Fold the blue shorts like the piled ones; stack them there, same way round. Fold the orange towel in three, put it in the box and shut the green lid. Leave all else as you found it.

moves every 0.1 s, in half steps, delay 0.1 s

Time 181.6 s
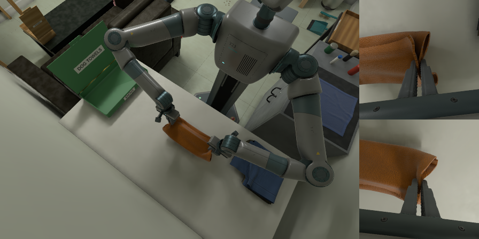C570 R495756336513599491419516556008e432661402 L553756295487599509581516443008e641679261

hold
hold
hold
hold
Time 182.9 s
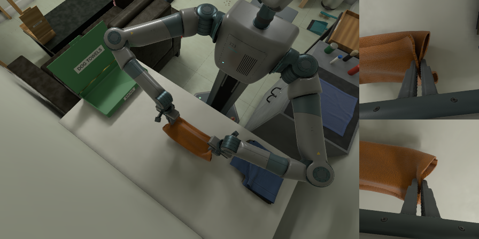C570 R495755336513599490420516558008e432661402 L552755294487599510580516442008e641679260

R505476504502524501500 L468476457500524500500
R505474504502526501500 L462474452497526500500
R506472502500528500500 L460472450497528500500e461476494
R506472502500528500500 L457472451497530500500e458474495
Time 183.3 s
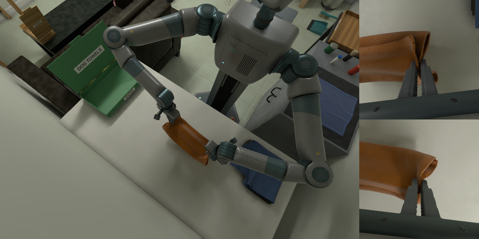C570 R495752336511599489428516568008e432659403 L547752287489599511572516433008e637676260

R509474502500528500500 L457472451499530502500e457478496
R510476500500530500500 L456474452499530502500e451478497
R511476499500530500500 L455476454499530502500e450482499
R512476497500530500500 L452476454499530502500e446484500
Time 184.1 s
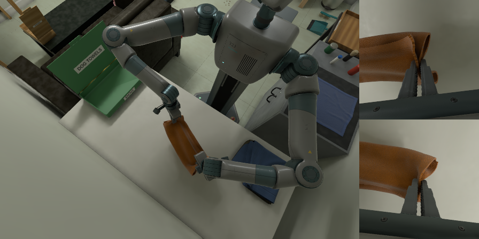C570 R498744334507599486454516587008e433656400 L531744272493599514546516413008e622670259

R516482492500528500500 L452482461500530500500
R516484490500530500500 L450484463500530500500
R516486490500530500500 L449486464497530500500
R516490487500530500500 L448488466497530500500
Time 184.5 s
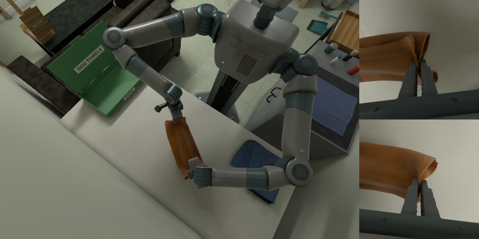C570 R500742333505599485469516594008e434656397 L523742265496599516531517407008e612669260

R517490485500530500500 L449490467497530500500
R517492485502528501500 L452490470499528502500
R517494485502526501500 L457494474499526502500
R514496488500520500500 L465496480499520502500
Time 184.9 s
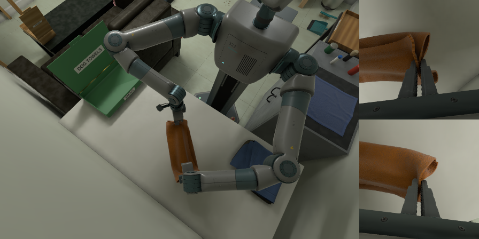C570 R503741330502599484484516597008e436656393 L514741260498599516516516403008e601667263

R512496492500516500500 L474496484497516500500
R508498496 L483496492
R506498499
hold
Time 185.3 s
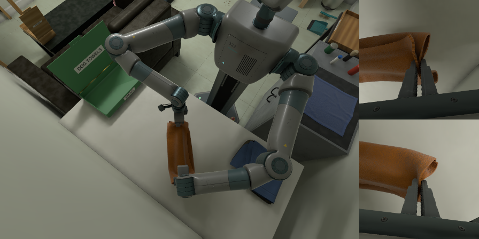C570 R504740328501599484492516598008e437656389 L509740257499599516508516402008e593667266

L503498500499502502500
hold
hold
hold
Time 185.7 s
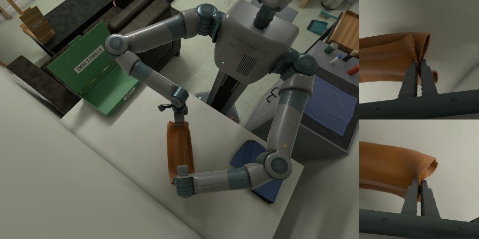C570 R504740328501599484492516598008e438656389 L509741257499599516508516402008e593667266

hold
B501498497
B503493489
B505485477
B508477464
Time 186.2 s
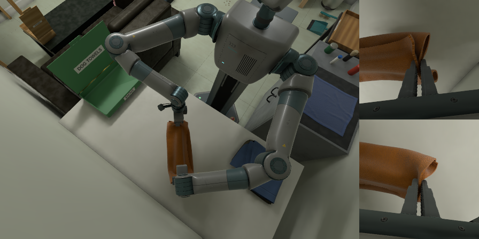C570 R503740329500599484494516599008e436656391 L507740258499599516506516401008e590667266

B511470453
B513464443
B514459436
B514455430
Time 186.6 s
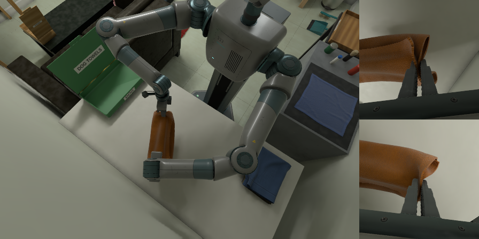C570 R479741346498599484507516598008e422656417 L473741276501599516493516402008e557667272

B515453426
B515452423
B515452424
B515453426
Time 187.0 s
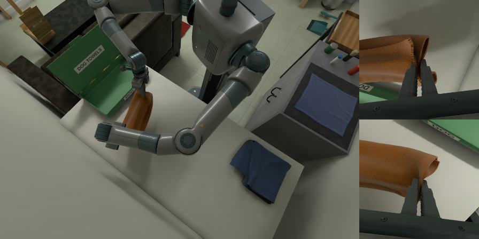C570 R447740380495599485529516594008e407656462 L426741313505599515471516406008e507667290

B514456431
B513461438
B511466446
B509472456
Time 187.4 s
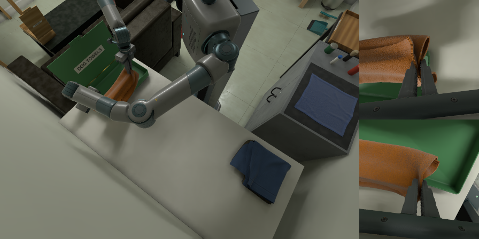C570 R424741420492599486548516586007e402656507 L389741358508599513452516414008e464667318

B507480467
B505488479
hold
hold
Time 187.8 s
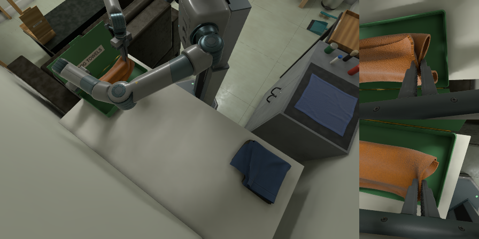C570 R416741440491599486557516581007e403656529 L375740383509599512443515419008e445667335

hold
hold
hold
hold
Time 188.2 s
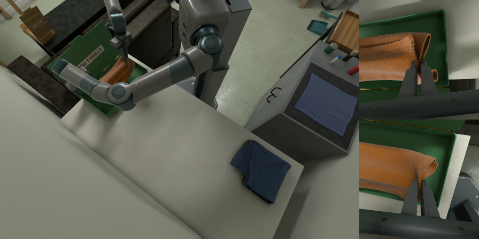C570 R417740439490599487557516581007e403656529 L375740382509599513443516419008e445667335

hold
hold
hold
R503498500500500500500 L503498500500500500500
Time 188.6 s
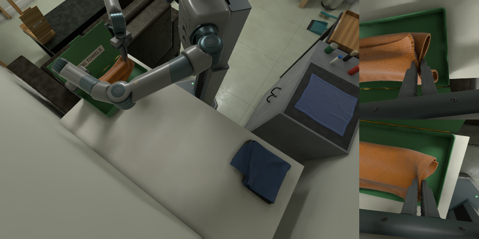C570 R416741440491599487557516581007e403656530 L375741382509599513443516419008e445667336

hold
hold
hold
hold
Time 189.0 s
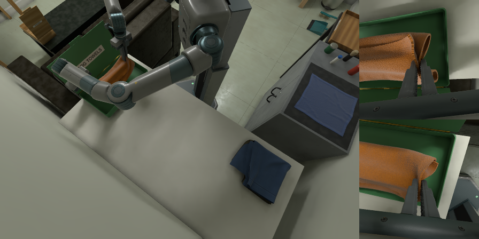C570 R416741440491599487557516581007e403657530 L375741382510599513444516419008e445667336

hold
R503506500 L502506497
R502516501 L501516498
R499530502 L501528498
R499538502 L500536497
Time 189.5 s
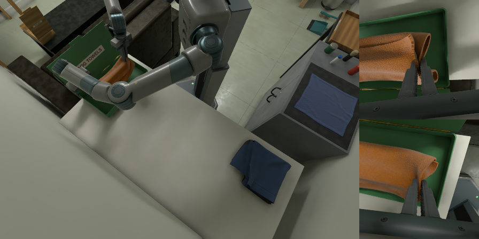C570 R416742440491599487557516581007e403657530 L375742382510599513444516419008e445668336

R497542500 L500540497
R499544502 L500542497
R499544502 L500542497
R500544503 L501544498
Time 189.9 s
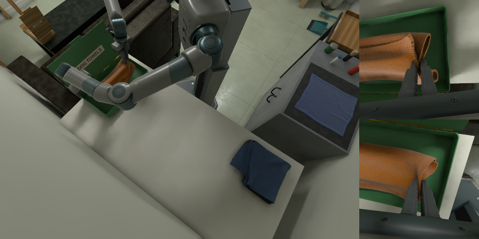C570 R415749440491599487557516581007e404662529 L374749382510599513444516419008e445671337

R502544501 L501544498
R502544501 L501544498
R502544501 L501544498
R503544502e502524491 L501542498
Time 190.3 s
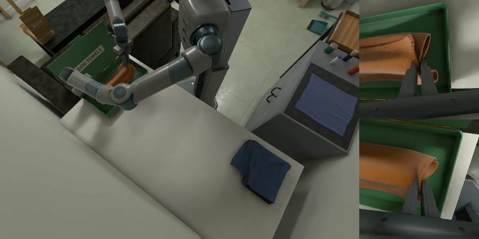C570 R415757440491599487557516581007e404667529 L374757382510599513444516419008e445675339

R503544502 L501542498
R503544502 L503542500
R503542502 L503540500
R503540502 L503536500
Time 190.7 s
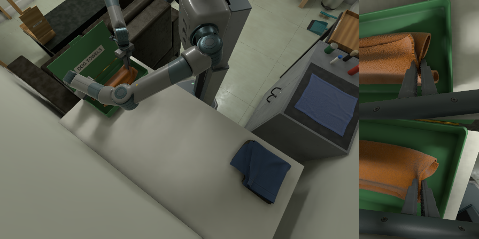C570 R415764440491599487557516581007e404671528 L374765382510599513444516419008e445679341

R503532502 L503530500
R502524501 L501522498
R502514501 L501512498
hold
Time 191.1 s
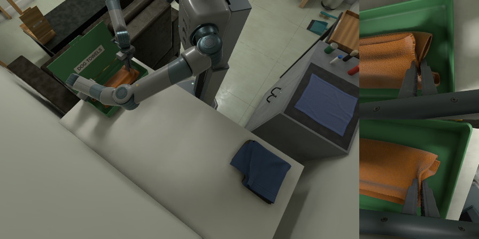C570 R415769440491599486557516581007e405675528 L374770382510599513444516419008e445683342

hold
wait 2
R503504502504500498500 L501504498499500502500
R503512502505500497500 L501510498498500503500
R503518502505500497500 L501516498496502505500
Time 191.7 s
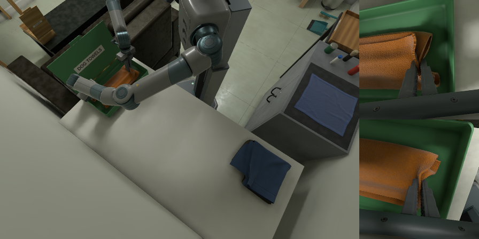C570 R415770440491599487557516581007e405676528 L374770382509599513444516419008e445683342

R503520502505500497500 L501518498495502506500
R502520504505500497500 L502520497493502505500
R502518504508500496500 L502518497
R502514504 L502514497495500503500
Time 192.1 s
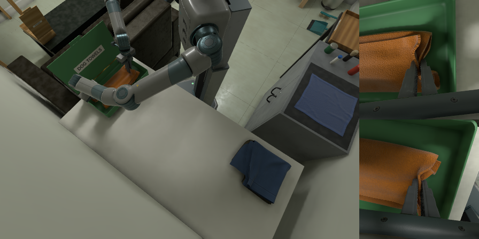C570 R415773440493599489556513581008e405678526 L374773382507599511443513419008e446684342

R503510502504502498500
hold
R502506504
hold
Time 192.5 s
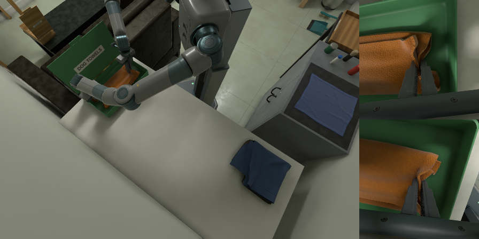C570 R415774440493599491557511581008e405678525 L374775382506599509443511418008e446685343

hold
hold
R503504505504500498533 L501502496497502500533
R505504507505500497500 L499502494496502502500
R507502511505500497500 L496500492495500503500
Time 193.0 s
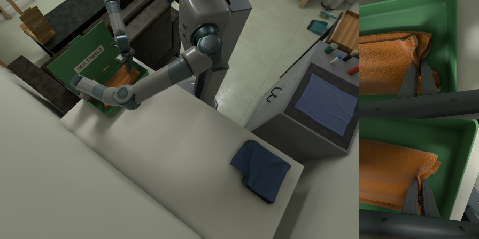C570 R416775440494599491557511581016e405678525 L374775382506599509443511418020e446685343

R510496510505500497500 L495494491493500505500
R510492513505500497500 L494490488493500505500
R511492512505500497500 L496490489
L498494493498500503500
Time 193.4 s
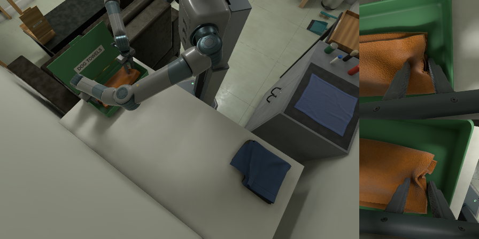C570 R417775442496600494557508582041e405678524 L373775380504600506443507418041e445684342

R505496504 L501496496
R502498501503500500500
hold
hold
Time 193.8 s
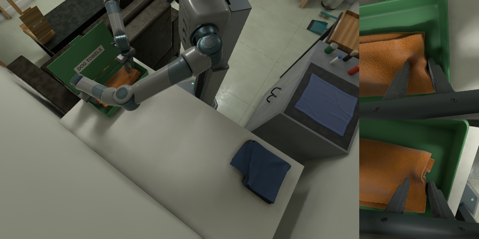C570 R417774443497600495557506582041e405677524 L372774379503600505443506418041e446684342

R503498500
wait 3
L502496501
hold
hold
R502480501 L503480500
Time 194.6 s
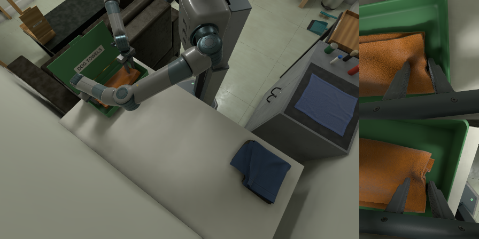C570 R417774443497600496557505582041e404677524 L372774379503600505443506418041e446684342

R502460501501500498500 L503460500497500500500
R502436501e492454504 L503434500
R504420501 L503418500
R506410502499500502500 L502410494501500498500
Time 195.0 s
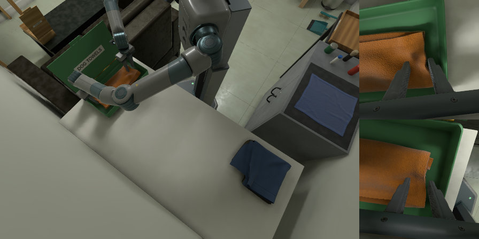C570 R417768443497600496557505582041e404674524 L372767379503600504443505418041e445681340

R512408504495500503500 L500408490505500497500
R515414507493500505500 L501414486507500495500
R517422508493500505500 L501420486508500496500
R517436508 L501434486505500497500
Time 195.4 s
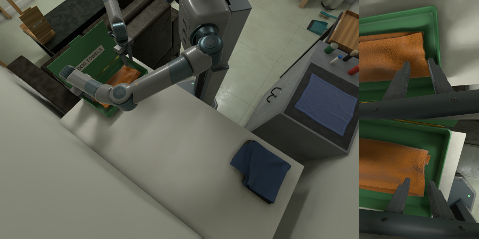C570 R419753444495600494557508582041e403665528 L372753378504600506443507418041e445673337

R512450507496500502500 L500448487505500497500
R509470505 L500468490
R506484502 L501484496
hold
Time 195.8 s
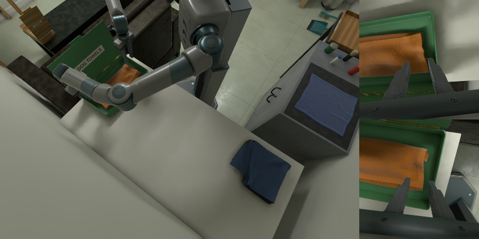C570 R420745445494599491557511581041e404660531 L372745376506599509443511419041e446669335

hold
hold
R502498497500508500517 L506498499499508502516
R504498495502518501500 L508498499499518504500
R505500491502528501500e494500482 L513498500499528504500
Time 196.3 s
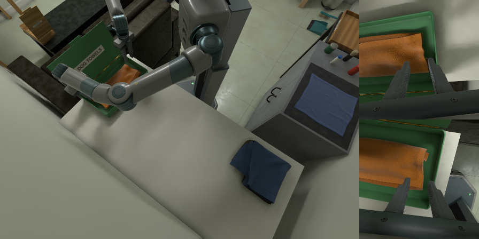C570 R420745445494599491558511581049e404660531 L372745376506599509442511419043e446668335

R504500488500536500500 L516498500498536506500
R506500487499540502500 L517500498498540506500
R504500488499544502500 L517500498499542507500
R506500489499544502500 L515500497499544507500
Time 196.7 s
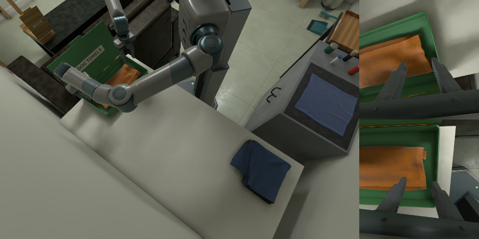C570 R421745443493599493572510569058e403660528 L373745375504600507428508431057e447668333

R507500488500544500500 L514500498499544507500
R507500488502542501500 L516500500499544507500
R507502488502542501500 L516502500499542507500
R509502489499544502500 L514502498499542507500
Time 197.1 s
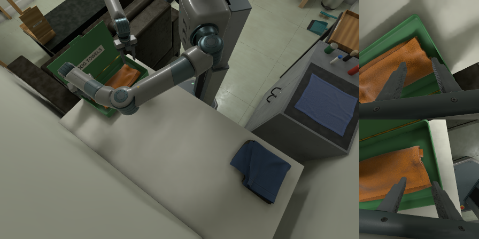C570 R421745441491599495587511549058e402662524 L376745375502600506413504451057e449668330

R509504489499544502500 L514502498498544506500
R507504491499544502500e497508475 L514502498498544506500
R507504491500542500500e497510475 L516504500499544507500
R509504492500542500500 L515504497499542507500
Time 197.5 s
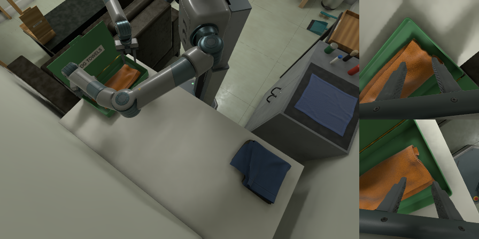C570 R422746439489599497596511525058e402665520 L378746375499600505403500474057e450668327

R510504490500542500500 L515506497499542507500
R509506492500544503500 L514506498498542506500
R509508492500544503500 L514508498498542506500
R511508493499544502500 L513508500499544507500
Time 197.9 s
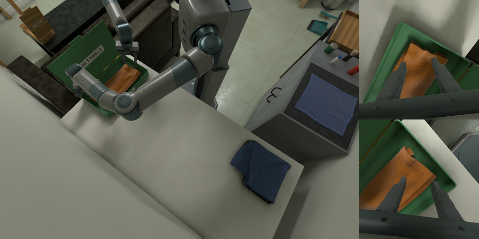C570 R424747438489599500599511501058e401667516 L380747374496600505400496499057e453669324

R511508493500544500500 L512508497499544507500
R512510492500542500500 L512508497499544507500
R512510492500542500500 L512510497499542507500
R511512493499542502500 L514510498499542507500
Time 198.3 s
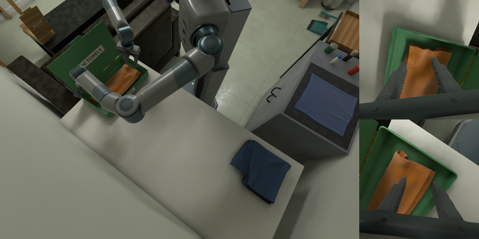C570 R425749436489599503596512476058e401671512 L381749374494600505403493524057e455670321

R511512493499544502500 L514512498498542506500
R511514493500542503500e502518478 L514512498498542506500
R511518493502538501500 L513518500499540507500
R511536493502526501500 L512534497501528506500
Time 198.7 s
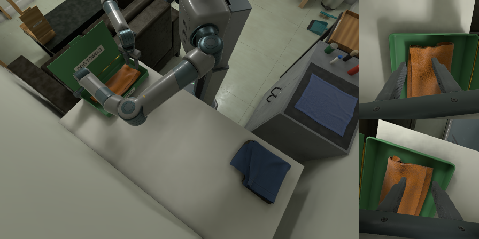C570 R426751435489599506588512453058e402674509 L383751373491599506412489547057e457671319

R511554496502514501500 L512554497501514506500
R510560497500506503500 L510560497
R507554498500502503500 L507554498
R506534499 L504534498502500501500
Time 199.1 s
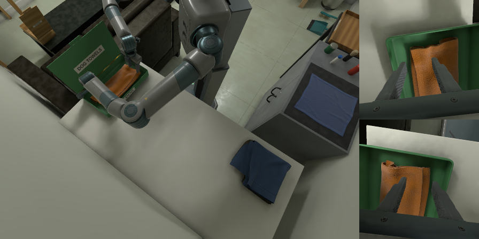C570 R428759434489599508581513443058e403680506 L385759373489599508419487557057e459675317

hold
hold
R502500501
hold
